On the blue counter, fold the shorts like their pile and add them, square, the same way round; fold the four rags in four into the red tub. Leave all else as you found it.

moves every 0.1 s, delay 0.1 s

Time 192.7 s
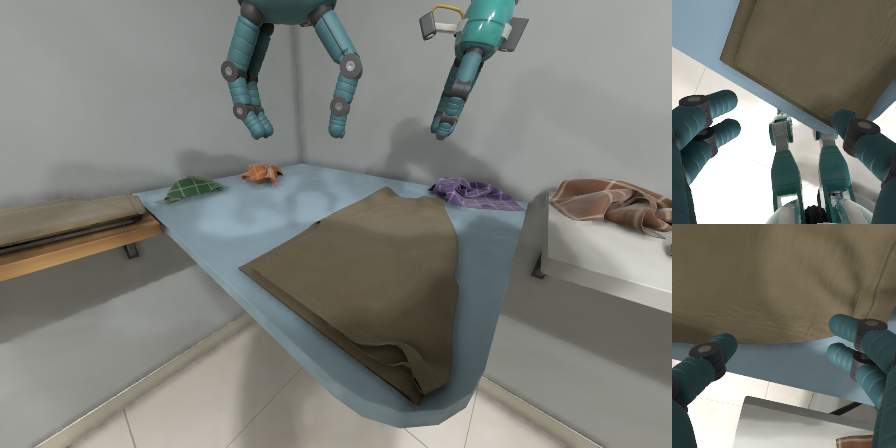C524 R543502341482598511537496593061t500460646i512537646m488537646e599478285 L489501311500600500598500479068t500544646i512458647m488459647e419443288 E500525

R493502490498495497500e500494501 L490502504500519500500
R493500491499495497500m500504500e500493501 L490500504501518499500
R493501490499495498500i500502500e500494501 L490502504500518500500
R493501490499495498500e500494501 L490502504500518500500
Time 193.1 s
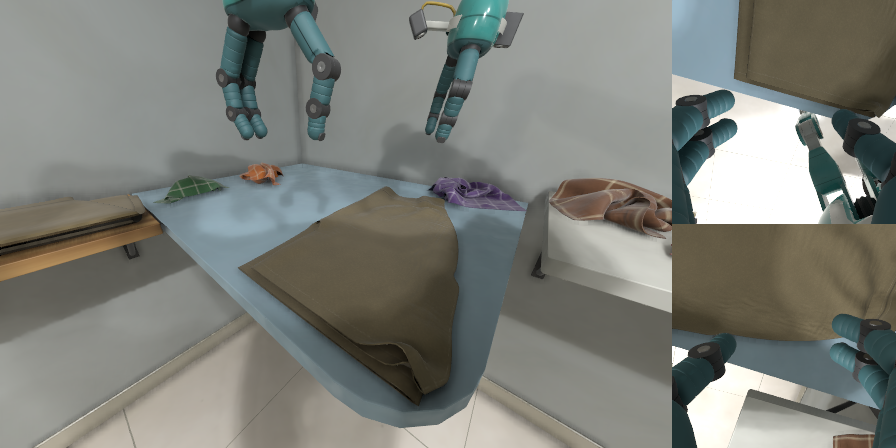C524 R540502336486599508528496596070t500456646i512542647m488542646e599474285 L484502313500600500586500449070t500544646i512457647m488457647e414445287 E500525

R494502490498495497500e499493501 L490501505500518500500
R493502491498495497500e498493502 L490501504500519500500
R493500491499495498500e499493501 L490501504501519500500
R493501490499494498500e499494501 L490502504501518500500
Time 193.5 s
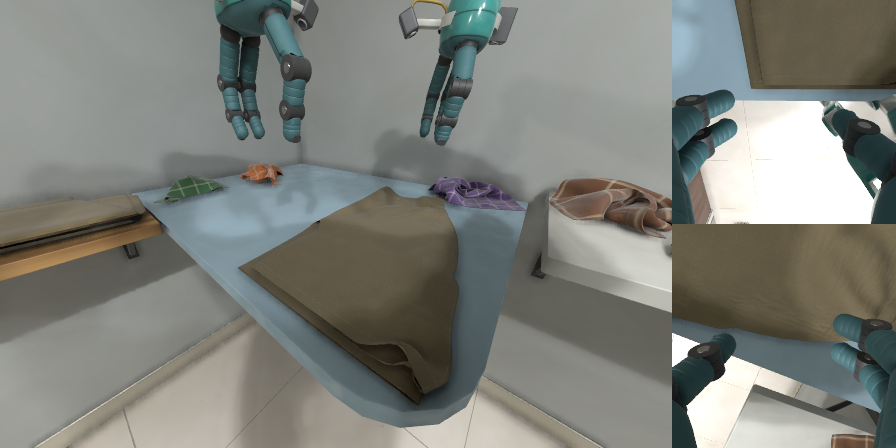C524 R537503332489599505521497598070t500456646i512543647m488543646e598472286 L480503315500600500571500429070t500544646i512457647m488457647e411446287 E500525

R493500490499494497500e498493501 L490501504500518500500
R494502490499495497500e497494502 L490502504500519500500
R493502490499495497500e497493502 L490501505500519500500
R493502490499495497500e497493502 L490502504500518500500
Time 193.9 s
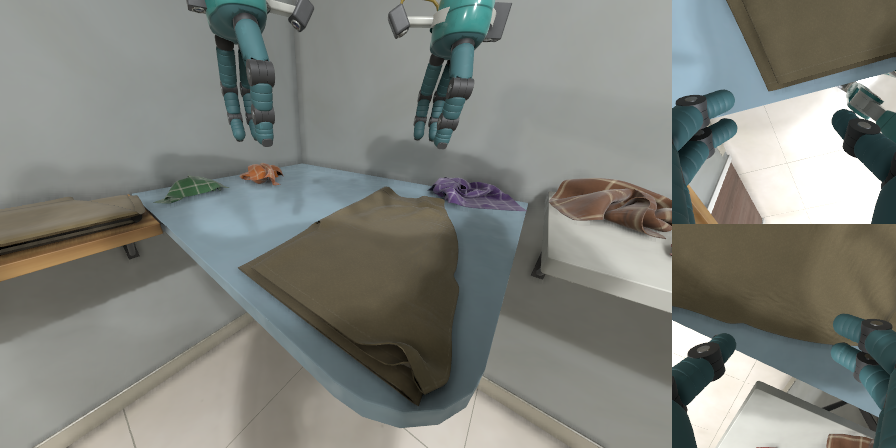C524 R534503328493600503513498599070t500456646i512543647m488543646e597469286 L476503317500600500548500412070t500544646i512457647m488457647e408448285 E500525

R493501490499495498500e497493502 L490501504500518500500
R494501490499495498500e497493502 L490501504500518500500
R494501490498495497500e496493502 L489501504501519500500
R494501491499495497500e495492502 L490501504501518500500
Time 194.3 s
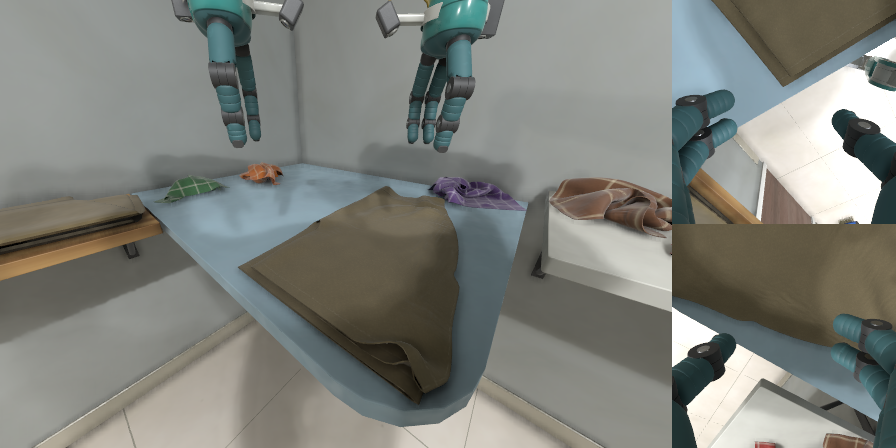C524 R531504323497600501505499600070t500456646i512543647m488543646e596466287 L471504318500600500521500402070t500544646i512457647m488457647e405449284 E500525

R494501493499496498500e497492501 L492501503500514500500
R496501494499497499500e498493501 L495501502500510500500
L497501501500506500500
L499500501
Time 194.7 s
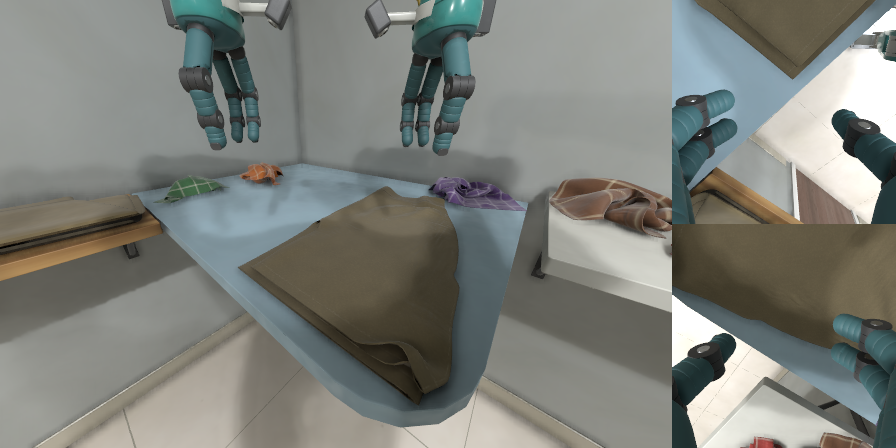C524 R529504320500600500499500600070t500456646i512543647m488543646e595462288 L468504320500600500502500400070t500544646i512457647m488457647e403450283 E500525

hold
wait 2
B501502497
B502506492
B503510487
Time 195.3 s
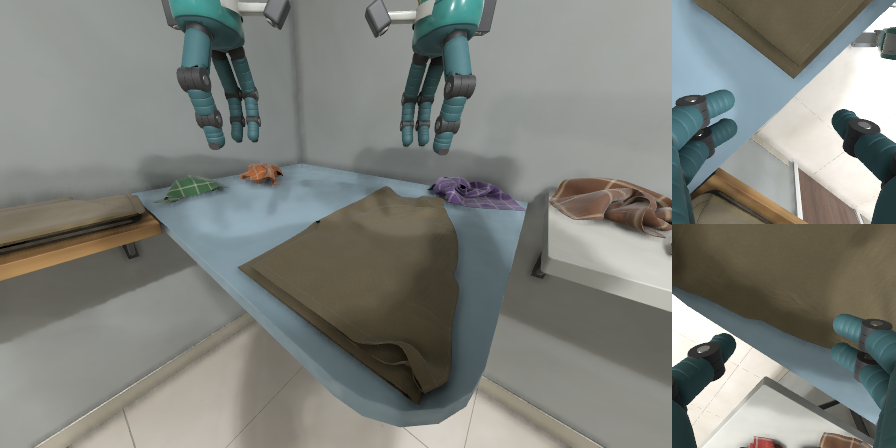C524 R529504320500600500500500600070t500456646i512543647m488543646e595462288 L468504320500600500501500400070t500544646i512457647m488457647e403450284 E500525

B504514481
B505518476
L500500500 B506522471
R499500500 B508525467
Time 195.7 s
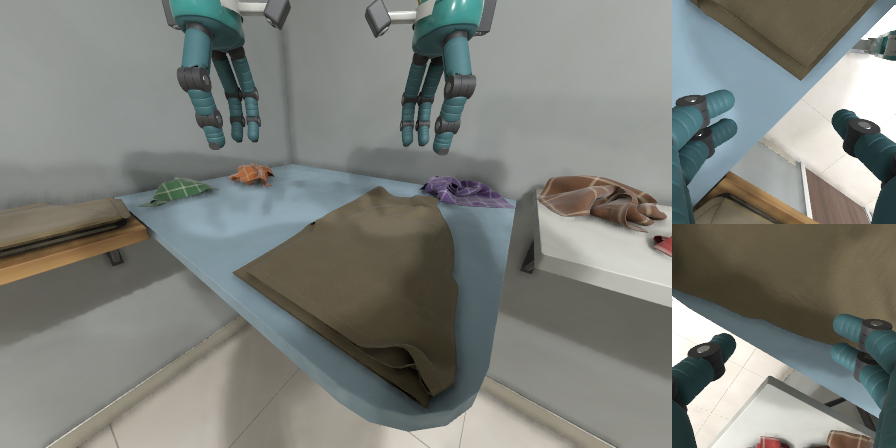C525 R530504326500600500500500600070t500456646i512543647m488543646e595462293 L468504326500600500500500400070t500544646i512457647m488457647e403450290 E500525

B509527463
B510530459
B510532456
B511534454
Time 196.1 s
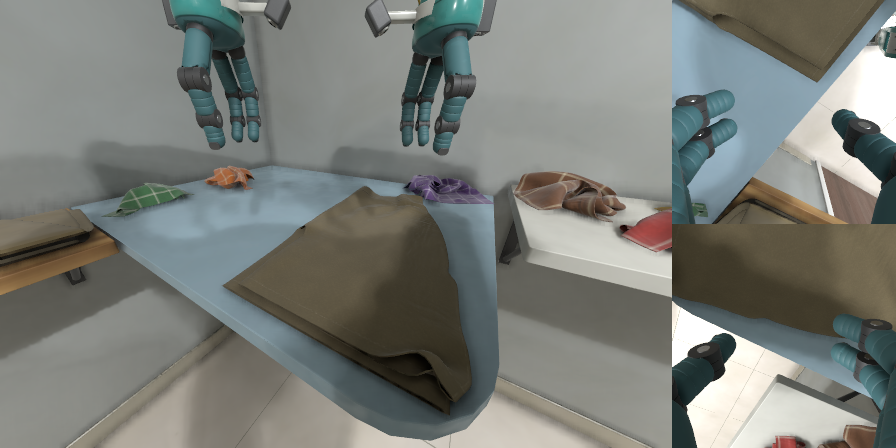C525 R529504325500600500501500600070t500456646i512543647m488543646e594462292 L468504326500600500499500400070t500544646i512457647m488457647e402450291 E500525

B511535452
B512536451
B512537450
B512537450
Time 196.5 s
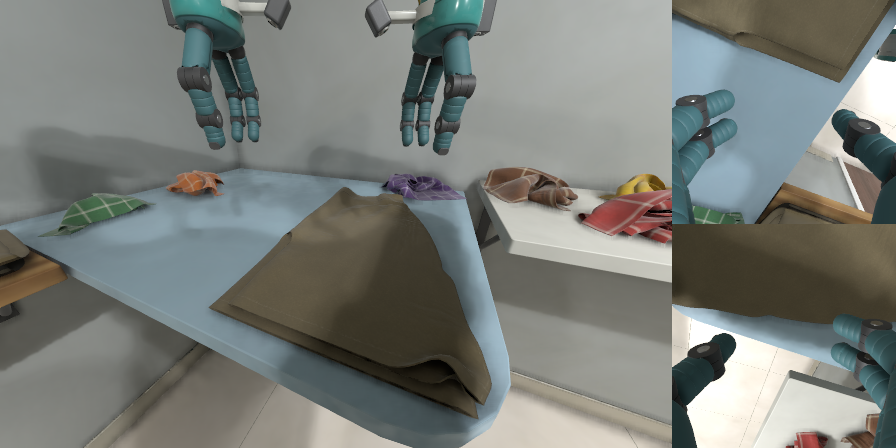C525 R528504326500600500502500600070t500456646i512543647m488543646e593462292 L467503327500600500498500400070t500544646i512457647m488457647e401450292 E500525

B512536450
B512535452
B511534454
B511533456
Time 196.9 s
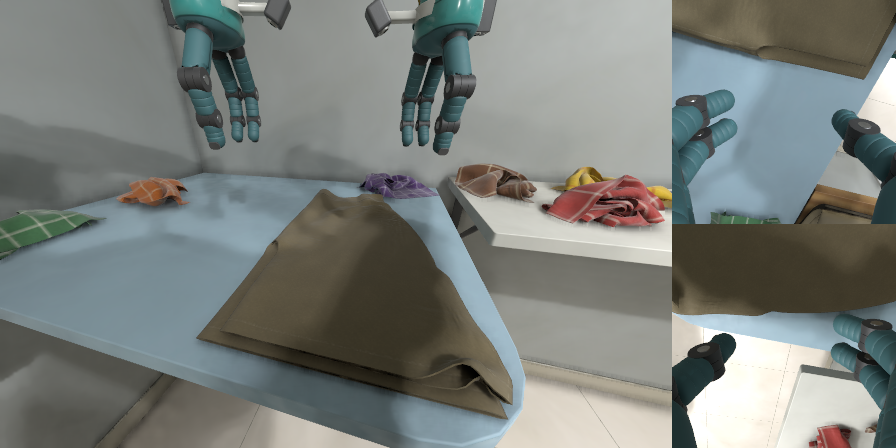C525 R529503323500600500502500600070t500456646i512543647m488543646e594461289 L468503324500600500499500400070t500544646i512457647m488457647e402449289 E500525

B510531458
B509528462
B508524466
B506521471
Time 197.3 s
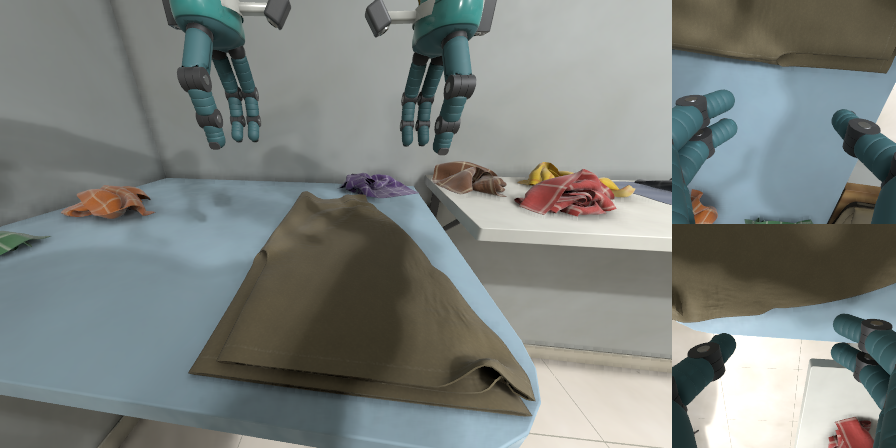C525 R527503326500600500502500600070t500456646i512543647m488543646e592461292 L466503327500600500499500400070t500544646i512457647m488457647e400449292 E500525

B505518476
B504515481
R500500500 B503511486
B502506491
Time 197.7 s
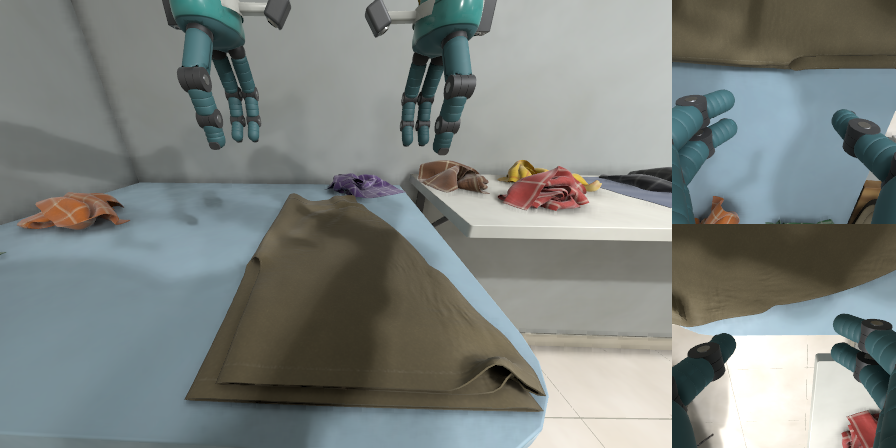C525 R529504326500600500500500600070t500456646i512543647m488543646e594462293 L467504326500600500500500400070t500544646i512457647m488457647e402450290 E500525

hold
hold
hold
hold
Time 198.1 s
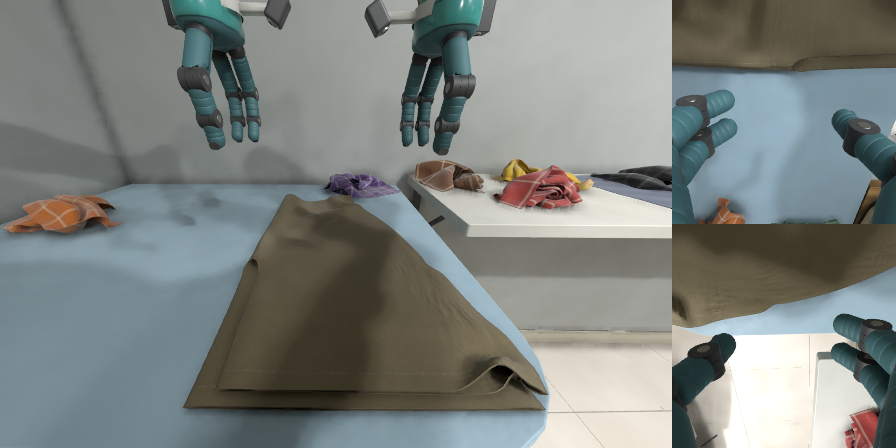C525 R529503328500600500499500600070t500456646i512543647m488543646e594461296 L467503327500600500501500400070t500544646i512457647m488457647e402449291 E500525

hold
hold
hold
R500507500t500505500i500495500m500495500 L501507500t500499500i500501500m500501500
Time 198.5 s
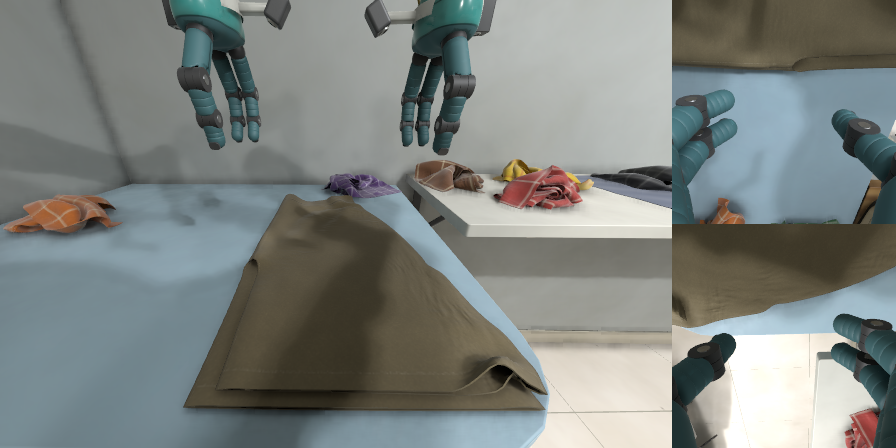C525 R528503328500600500499500600070t500456646i512543647m488543646e594461296 L467503327500600500501500400070t500544646i512457647m488457647e402449291 E500525

R500516500 L503516500t500491499i500507499m500507499
R500526499t500500499i500499500m500499500 L505526500t500497500i500503500m500503500
R500532499t500507499i500494500m500494500 L506532501t500492499i500507500m500507500
R501535499t500501500i500499500m500499500 L506534501500501500500t500501500i500501500m500501500
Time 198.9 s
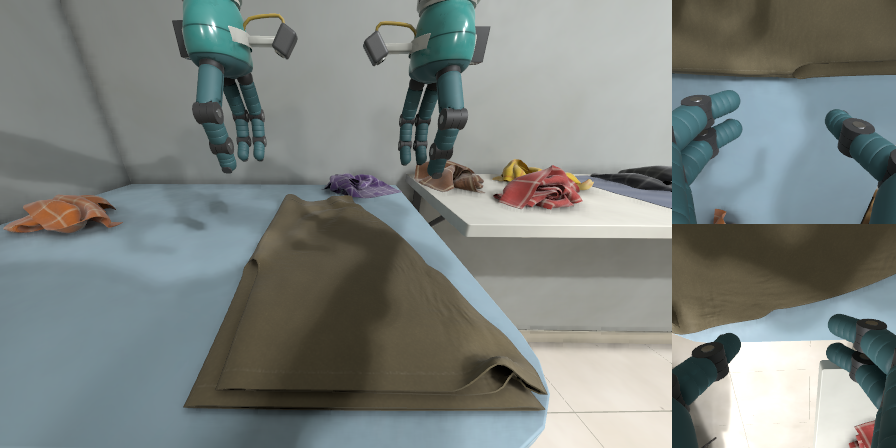C525 R529514328500600500499500600063t500459645i512539647m488539646e595467295 L469514328500600500501500400060t500539645i512462646m488462646e403455292 E500525

R500534499t500507499i500495499m500495499 L507535500t500501500
R500534499500501500500t500499500i500501500m500501500 L507535500t500502500i500499500m500499500
R500535499 L506535500
R500535499 L506535501
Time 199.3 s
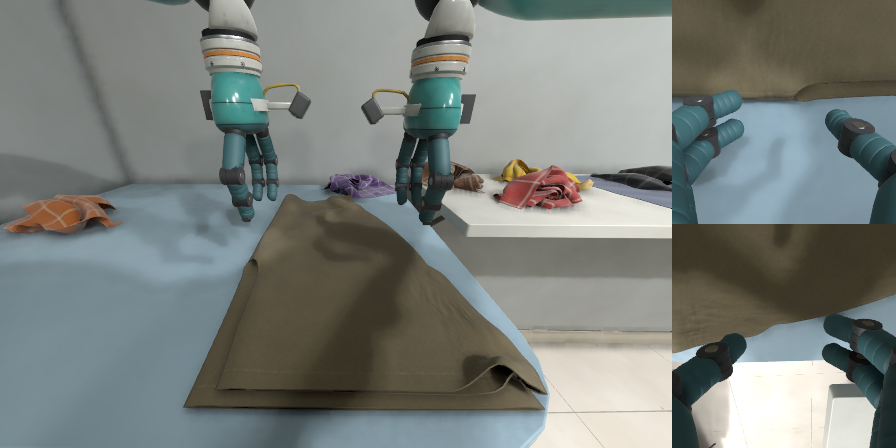C525 R529527328500600500500500600056t500463645i512536646m488536646e595473295 L472527328500600500500500400060t500539645i512462646m488463646e405461294 E500525

R500533499 L506533501
R500527499e500510498 L505527500500501500500
R500519499 L504519500
R501509500 L501510500
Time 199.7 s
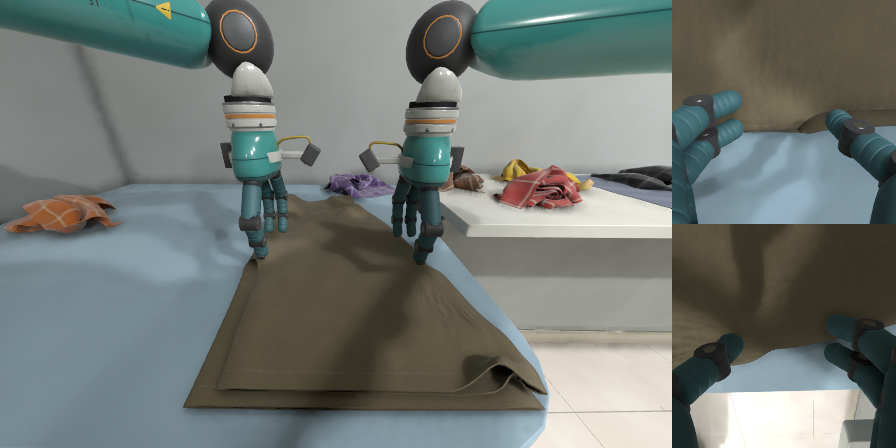C525 R529540327500600500500500600059t500461645i512538647m488538646e595480294 L474540328500600499499499400060t500539645i512462646m488462646e408468295 E500525

hold
R500500500 L500500500
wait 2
R500502500 L500501500
R500503500 L500503500
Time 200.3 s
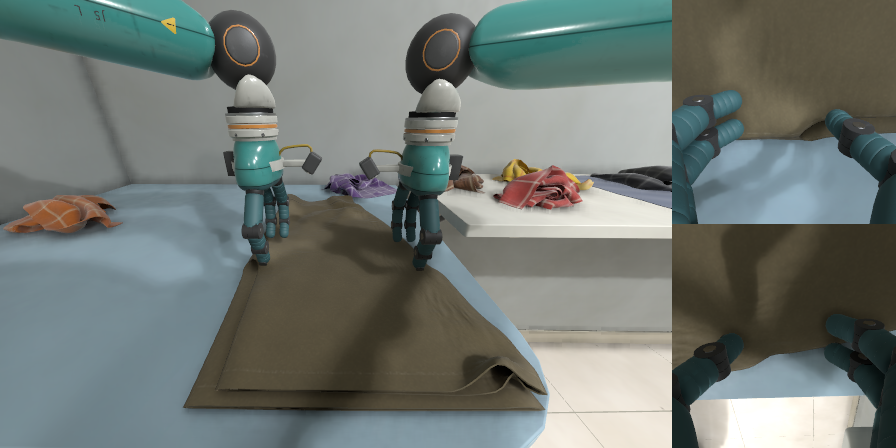C525 R529542327500600500500500600059t500461645i512538647m488538646e595481294 L474542328500600500499500400060t500539645i512462646m488462646e408470295 E500525

R500504500 L500504500
R500504500 L500504500
R500504500 L500504500
R500503500 L500504500
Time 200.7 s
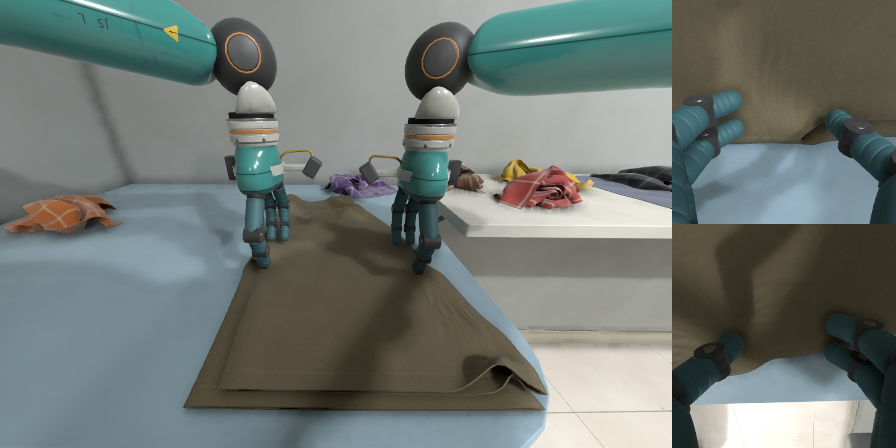C525 R529544327500600500500500600059t500461645i512538647m488538646e595482293 L474544328500600500499500400060t500539645i512462646m488462646e409471295 E500525

R500503500 L500504500
R500504500 L500503500
R500504500 L500503500
R500504500 L500504500
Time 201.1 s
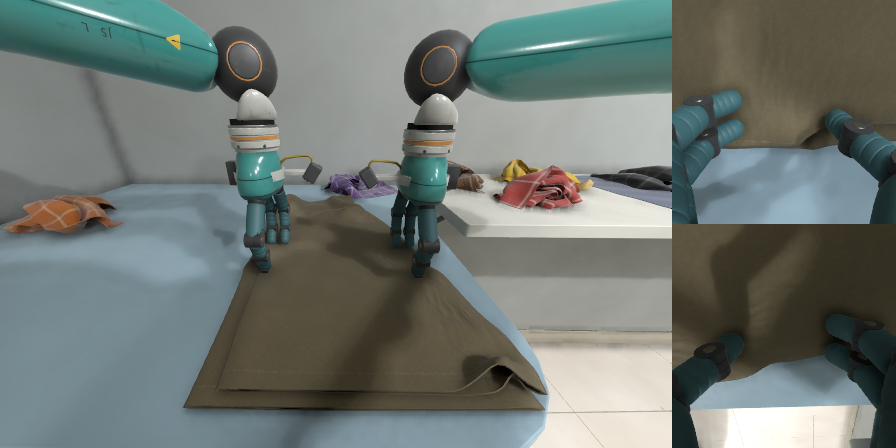C525 R529545327500600500500500600059t500461645i512538647m488538646e595483293 L474545328500600500499500400060t500539645i512462646m488462646e409472295 E500525

R500505500 L500504500
L500503500
L500503500
hold
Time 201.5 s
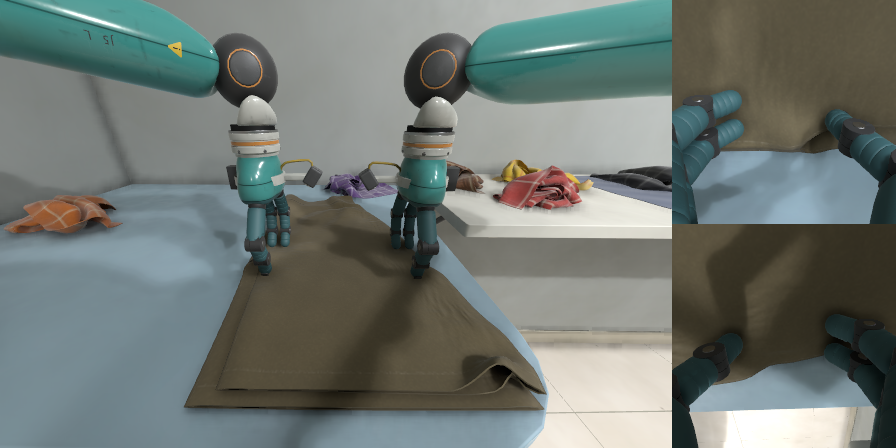C525 R529546328500600501500499600060t500461645i512537646m488538646e595483293 L474547328500600500499500400060t500539645i512462646m488462646e409472295 E500525

Ri500502500
hold
Ri500502501
Rt500504500i500497501m500496500 Lt500496500i500504500m500504500
Rt500505500i500496501m500495500 Lt500495500i500505500m500505500
Ri500495500 L500503500
Rt500505500m500495500 Lt500495500i500505500m500505500
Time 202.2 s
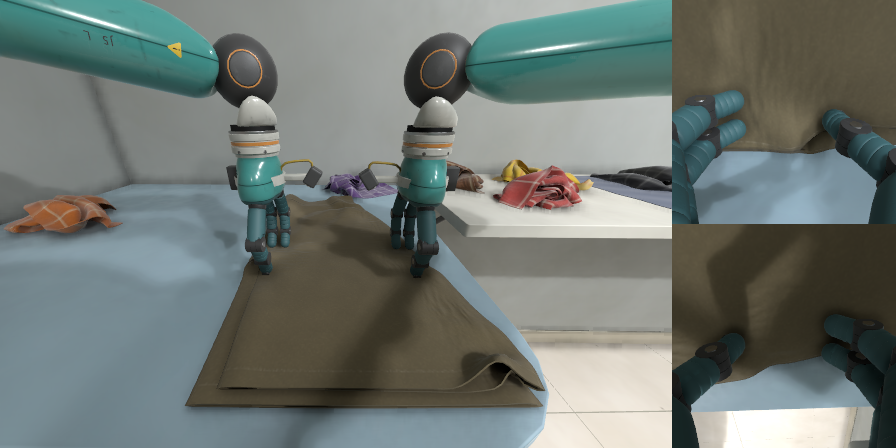C525 R529546328500600501501499600055t500463645i512536646m488535647e595483293 L474547328500600500499500400055t500536645i512464646m488465646e409473295 E500525

Rt500505500i500495500m500495500 Lt500495500i500505500
Rt500505500m500495500 Lm500505500
Rt500505500i500496501m500495500 L500504500t500495500i500505500
Rt500505500i500496501m500495500 Lt500495500i500505500m500504500
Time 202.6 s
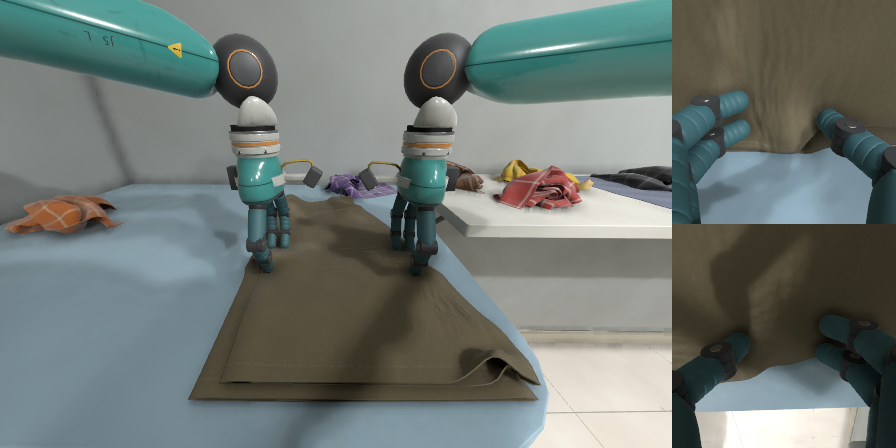C525 R528546328500600501500499600047t500467645i512533646m488530647e595483293 L474547328501600500499500400047t500532645i512468646m488468646e409473295 E500525

Rt500505500i500496501m500495500 Lt500495500i500505500m500504500
Rt500505500i500495500m500495500 Lt500495500i500505500m500504500
Rt500505500i500495500m500495500 Lt500495500i500505500m500504500
Rt500505500i500495500m500495500 Lt500495500i500505500m500504500
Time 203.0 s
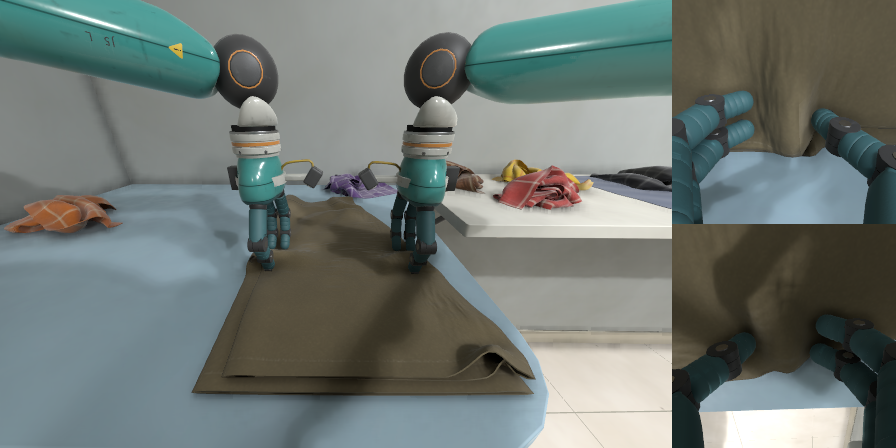C525 R528546328500600501500499600040t500471646i512530646m488526647e595483293 L474547328501600500499500400041t500528645i512471646m488471646e409473296 E500525

Rt500505500i500495500m500495500 L499503499t500495500i500505500m500504500
Rt500505500m500494500 Lt500495500i500505500m500504500
Rt500505500i500496500m500494500 L499504500t500495500i500505500m500504501
R501503499t500505500i500496501m500494500 Lt500495500i500505500m500504501
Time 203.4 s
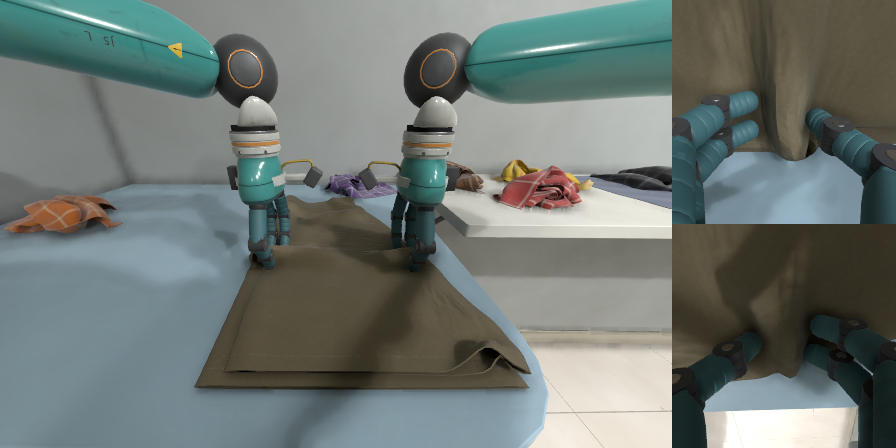C525 R528546328500600500500500600031t500475646i512526646m488521647e595483293 L474547328501600500499500400033t500524646i512474647m488474646e409473295 E500525

Rt500505500i500496501m500494500 Lt500495500i500505500m500504500
R501504500t500505500i500496501m500494500 Lt500495500i500505500m500505500
Rt500506500i500495500m500493499 Lt500494500i500505500m500505500
Rt500506500i500495500m500493499 Lt500494500i500505500m500505500
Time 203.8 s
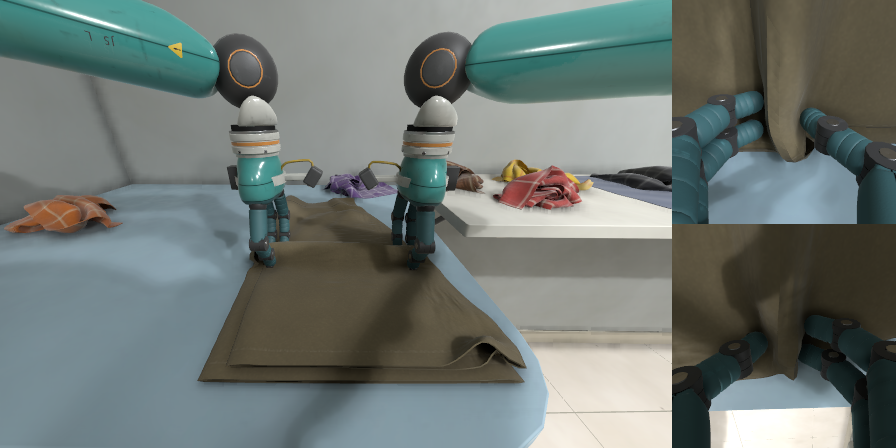C525 R529546328500600501500499600022t500480646i512522647m488516647e595483293 L474547328501600500499500400025t500520646i512478647m488478647e409473295 E500525

Rt500506500i500495500m500493499 Lt500494500i500505500m500505500
Rt500506499i500495500m500494499 Lt500494500i500505500m500505500
Rt500506499i500495500m500494499 L499503500t500494500i500505500m500505500
Rt500501499i500495500m500494499 L499504500t500493499i500506500m500505500
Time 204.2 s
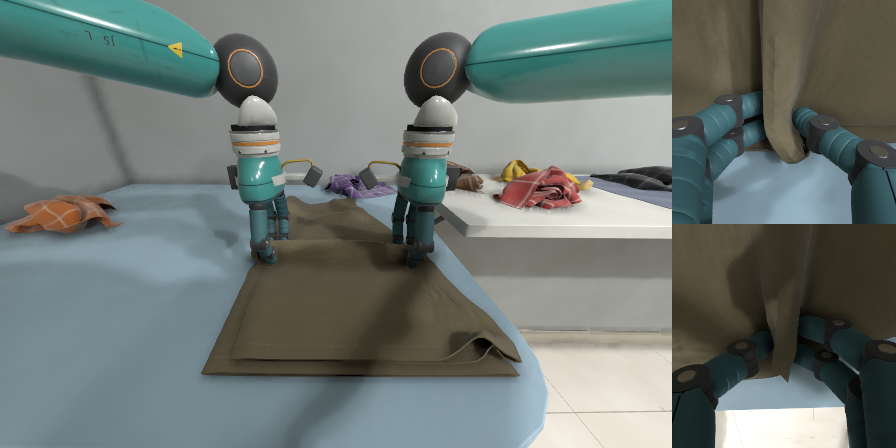C525 R529546328500600500500500600012t500485646i512517646m488511647e595483293 L474547328501600500499500400015t500514646i512482647m488482647e409473296 E500525

Ri500495500 Lt500493499i500506500m500505500
Ri500495500m500494500 Lt500493500i500506500m500506500
Ri500495500m500494500 Lt500499499i500507499
Rt500501500i500495500m500494499 L499504499i500503499m500507499
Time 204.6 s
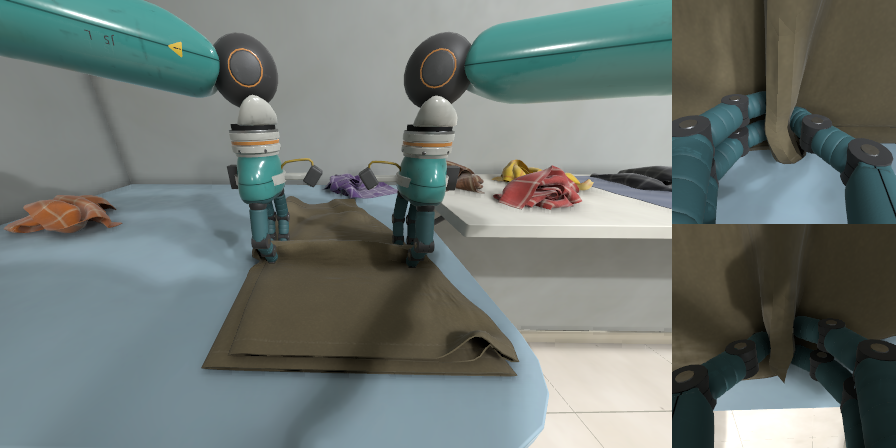C525 R529546328500600500500500600010t500484646i512513647m488508647e595483293 L474547328501600500499500400007t500510647i512486648m488485647e409473295 E500525

Rt500501500i500495500m500493499 Li500502499m500507499
Rt500501500i500495500m500498499 Lm500507499
Ri500494500m500498499 Lt500488495i500510496m500509496
Rt500502499i500499499m500497498 Lt500477488i500518492m500517492
Rt500513495i500491496m500488495 Lt500470482i500524488m500523488
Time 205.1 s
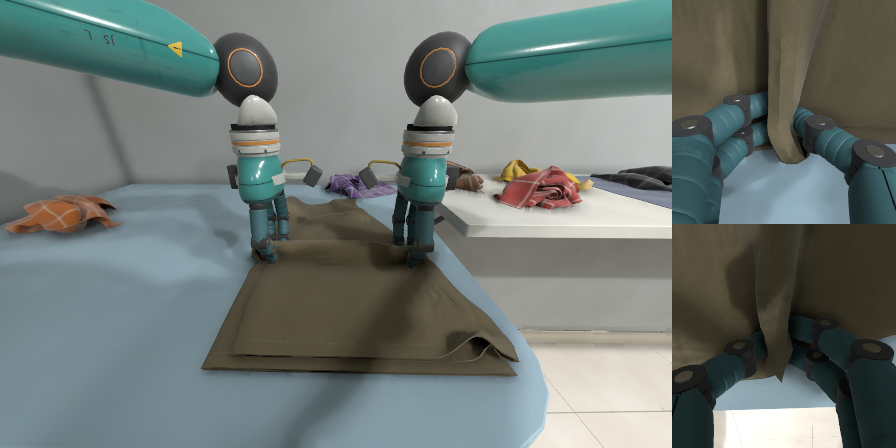C525 R529546328500600501500499600008t500483646i512509647m488506647e595483293 L474547328501600500499500400005t500510646i512488647m488489647e409472295 E500525

Rt500523489i500484492m500480491
Rt500530483i500478488m500475486 Li500523489
Rt500528484i500479489m500477487 L499504499
hold
R501504499t500527485
